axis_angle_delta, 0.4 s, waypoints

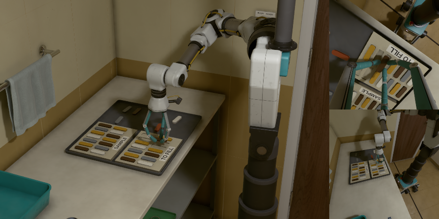R 432 -189 51, 0 0 -100, 7 100 0, 21, tips 0 -19 199, 13 9 198, -13 9 198. Base. Camera -88 1541 1188, 24 -84 -48, -96 -27 -1

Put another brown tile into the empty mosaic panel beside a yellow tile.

position: 0.3 1.1 -1.4; rotation: 0.01 0.02 -1.00 3.5; gripper: 0.6; thumb: 0.0 0.6 -0.2; index: -0.3 -0.4 -0.2; middle: 0.4 -0.4 -0.1
base: 0.0 0.0 0.0
